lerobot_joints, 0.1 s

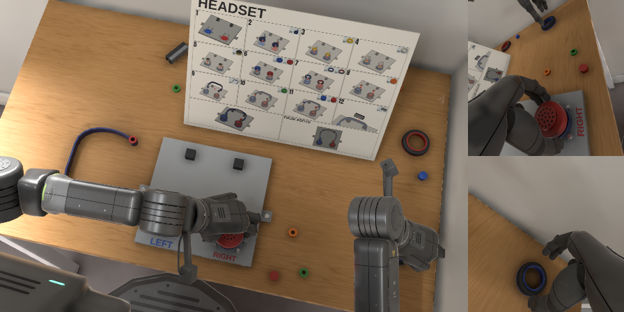R joints 0 35 2 113 -2 -111 89, 334 -467 45, 0 0 -100, 0 -100 0, 68, tips 14 5 124, 23 88 126, 7 89 125, -10 40 66, -21 39 60. L joints 45 12 -82 111 28 -68 27, 285 -128 46, 1 0 -100, -43 90 -1, 61, tips 15 -8 124, 24 -85 126, 6 -85 126, -10 -41 63, -21 -39 56. Torso joints 302. Base. Camera 55 -177 1083, 35 7 -93, 21 -98 1
{"right_j1.pos": -0.2, "right_j2.pos": 35.2, "right_j3.pos": 1.7, "right_j4.pos": 113.3, "right_j5.pos": -1.9, "right_j6.pos": -111.4, "right_j7.pos": 88.6, "right_grip.pos": 71, "right_thumb_x.pos": 14.4, "right_thumb_y.pos": 5.2, "right_thumb_z.pos": 124.3, "right_index_x.pos": 23.4, "right_index_y.pos": 88.4, "right_index_z.pos": 125.6, "right_middle_x.pos": 6.8, "right_middle_y.pos": 88.9, "right_middle_z.pos": 124.8, "right_ring_x.pos": -9.7, "right_ring_y.pos": 39.9, "right_ring_z.pos": 66.0, "right_little_x.pos": -21.5, "right_little_y.pos": 38.8, "right_little_z.pos": 59.6, "left_j1.pos": 44.6, "left_j2.pos": 12.4, "left_j3.pos": -82.3, "left_j4.pos": 111.0, "left_j5.pos": 28.0, "left_j6.pos": -67.7, "left_j7.pos": 27.5, "left_grip.pos": 64, "left_thumb_x.pos": 15.1, "left_thumb_y.pos": -8.3, "left_thumb_z.pos": 124.5, "left_index_x.pos": 23.5, "left_index_y.pos": -84.8, "left_index_z.pos": 125.7, "left_middle_x.pos": 6.2, "left_middle_y.pos": -84.7, "left_middle_z.pos": 125.6, "left_ring_x.pos": -9.7, "left_ring_y.pos": -41.2, "left_ring_z.pos": 63.2, "left_little_x.pos": -21.4, "left_little_y.pos": -38.8, "left_little_z.pos": 56.2, "t1.pos": 302.0, "forward.pos": 0.0, "left.pos": 0.0, "turn_left.pos": 0.0}

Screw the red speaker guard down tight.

{"right_j1.pos": -0.2, "right_j2.pos": 35.2, "right_j3.pos": 1.7, "right_j4.pos": 113.3, "right_j5.pos": -1.9, "right_j6.pos": -111.4, "right_j7.pos": 88.6, "right_grip.pos": 71, "right_thumb_x.pos": 14.5, "right_thumb_y.pos": 5.0, "right_thumb_z.pos": 124.3, "right_index_x.pos": 23.2, "right_index_y.pos": 88.4, "right_index_z.pos": 125.5, "right_middle_x.pos": 6.8, "right_middle_y.pos": 88.9, "right_middle_z.pos": 124.8, "right_ring_x.pos": -9.7, "right_ring_y.pos": 39.8, "right_ring_z.pos": 66.0, "right_little_x.pos": -21.3, "right_little_y.pos": 38.8, "right_little_z.pos": 59.6, "left_j1.pos": 36.2, "left_j2.pos": 6.5, "left_j3.pos": -80.5, "left_j4.pos": 112.2, "left_j5.pos": 7.3, "left_j6.pos": -84.7, "left_j7.pos": 49.2, "left_grip.pos": 64, "left_thumb_x.pos": 15.4, "left_thumb_y.pos": -8.5, "left_thumb_z.pos": 124.5, "left_index_x.pos": 23.4, "left_index_y.pos": -84.6, "left_index_z.pos": 125.7, "left_middle_x.pos": 6.1, "left_middle_y.pos": -84.9, "left_middle_z.pos": 125.6, "left_ring_x.pos": -9.7, "left_ring_y.pos": -40.9, "left_ring_z.pos": 64.7, "left_little_x.pos": -20.6, "left_little_y.pos": -38.5, "left_little_z.pos": 58.5, "t1.pos": 302.0, "forward.pos": 0.0, "left.pos": 0.0, "turn_left.pos": 0.0}
